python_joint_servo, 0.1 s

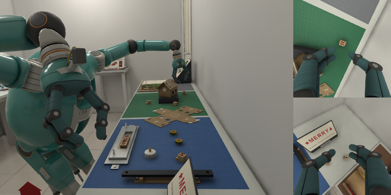R joints 94 120 -62 110 -100 69 -43, 497 -564 227, 49 -37 -79, -45 -88 13, 33, tips 0 -26 145, 12 25 147, -12 25 147. L joints 97 97 -73 80 -84 79 33, 543 549 106, 16 9 -98, 88 44 18, 32, tips 0 25 145, 12 -24 146, -12 -24 147. Torso joints 385. Base. Camera 691 -855 379, -27 93 -26, 96 26 -6
right.servo_j([1.640, 2.097, -1.078, 1.924, -1.749, 1.212, -0.750])
right.gripper.move(0.033)
right.move_thumb(0.000, -0.026, 0.145)
right.move_index(0.012, 0.025, 0.147)
right.move_middle(-0.012, 0.025, 0.147)
left.servo_j([1.702, 1.700, -1.279, 1.391, -1.461, 1.372, 0.584])
left.gripper.move(0.032)
left.move_thumb(0.000, 0.025, 0.145)
left.move_index(0.012, -0.024, 0.146)
left.move_middle(-0.012, -0.024, 0.147)
torso.move(0.385)
base.move(0.000, 0.000, 0.000)

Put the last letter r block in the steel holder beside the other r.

right.servo_j([1.640, 2.098, -1.079, 1.924, -1.748, 1.210, -0.751])
right.gripper.move(0.034)
right.move_index(0.012, 0.025, 0.146)
right.move_middle(-0.012, 0.025, 0.146)
left.servo_j([1.685, 1.530, -1.292, 1.090, -1.393, 1.470, 0.427])
